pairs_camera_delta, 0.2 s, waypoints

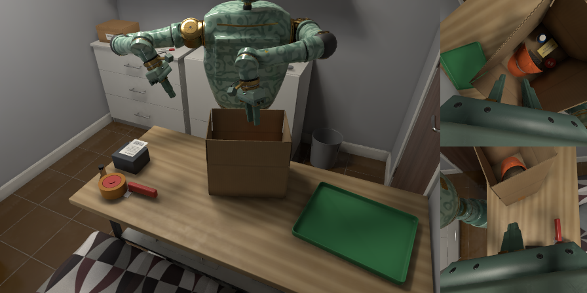R -188 -204 1237, 44 78 44, -26 58 -77, 0. L 120 -95 1136, 14 88 45, -46 -35 82, 34. Base. Camera 919, -2 -80 -60

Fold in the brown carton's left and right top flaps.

R: position x=+12 y=+20 z=-9 rotation rx=-1.7 ry=-0.5 rz=-1.9 | L: position x=+15 y=+2 z=-1 rotation rx=-0.9 ry=-7.7 rz=-2.9 grip=+20 | base forward=+0 left=+0 turn_left=+0.0
